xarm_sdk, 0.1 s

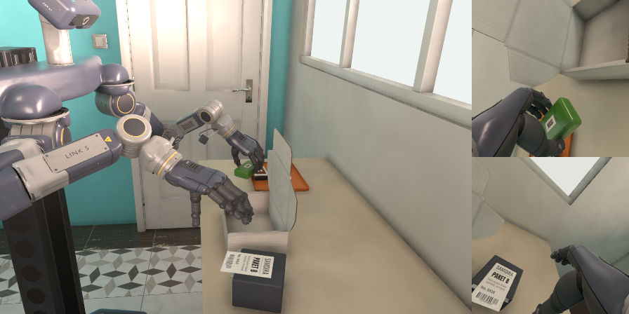R 489 -298 231, 33 -7 -94, 92 -20 34, 96, tips 15 -12 123, 21 106 124, 4 106 125, -13 107 122, -28 104 102. L 524 247 117, 19 32 -93, -87 49 -1, 54, tips 16 -10 124, 21 -80 125, 4 -79 126, -13 -78 122, -28 -76 109. Base. Camera 557 -914 599, -6 93 -36, 100 7 2
right.set_servo_cartesian([488.6, -297.9, 231.3, 160.1, 0.1, 78.0])
right.set_gripper_position(850)
right.move_thumb(15.0, -12.0, 123.1)
right.move_index(21.1, 105.7, 124.2)
right.move_middle(4.0, 106.4, 125.3)
right.move_ring(-12.5, 106.7, 121.6)
right.move_little(-28.1, 104.4, 102.2)
left.set_servo_cartesian([523.7, 246.8, 117.4, -179.6, 22.0, -119.3])
left.set_gripper_position(479)
left.move_thumb(15.6, -10.4, 124.2)
left.move_index(21.3, -80.2, 125.4)
left.move_middle(3.8, -79.0, 125.7)
left.move_ring(-12.6, -78.2, 121.9)
left.move_little(-27.9, -76.3, 109.1)
base.move(0.0, 0.0, 0.0)

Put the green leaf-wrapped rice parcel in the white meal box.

right.set_servo_cartesian([488.7, -297.9, 231.1, 160.1, 0.1, 78.0])
right.move_thumb(14.9, -12.0, 123.1)
right.move_index(21.1, 105.6, 124.2)
right.move_middle(3.9, 106.3, 125.3)
right.move_ring(-12.6, 106.7, 121.6)
left.set_servo_cartesian([501.7, 205.0, 123.8, -179.7, 22.0, -107.3])
left.set_gripper_position(347)
left.move_thumb(14.4, -19.5, 124.2)
left.move_index(21.3, -78.4, 125.2)
left.move_middle(4.0, -72.5, 124.5)
left.move_ring(-12.5, -76.7, 121.8)
left.move_little(-27.8, -76.2, 109.1)
